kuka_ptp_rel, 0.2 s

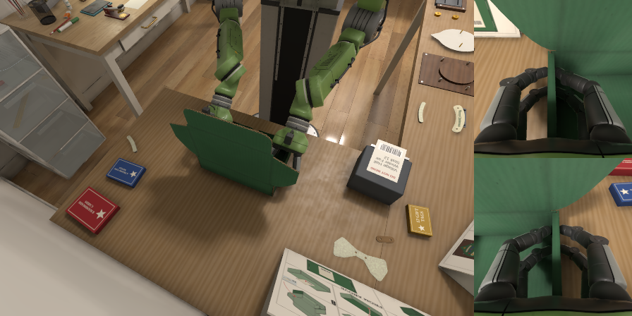R joints -23 -39 43 85 136 50 -63, 511 -109 837, 80 -4 -60, -5 -100 0, 10, tips 18 -10 145, 18 16 145, -18 16 144, -18 -7 141. L joints -15 -36 38 89 155 44 -85, 522 113 838, 80 -8 -60, -10 -100 0, 3, tips 18 7 145, 18 -13 144, -18 -12 145, -18 8 143. Torso joints 742. Base. Camera 832 162 1463, -46 -24 -85, -37 93 -6

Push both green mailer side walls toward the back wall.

R: PTP_REL {A1 0.12, A2 0.48, A3 -0.04, A4 -0.49, A5 0.21, A6 0.03, A7 -0.26}
R: GRIP(8.2)
L: PTP_REL {A1 0.25, A2 0.44, A3 -0.04, A4 -0.48, A5 0.43, A6 0.00, A7 -0.45}
L: GRIP(0.0)
SET_base({forward -1.3, left 0.0, turn_left -0.01})
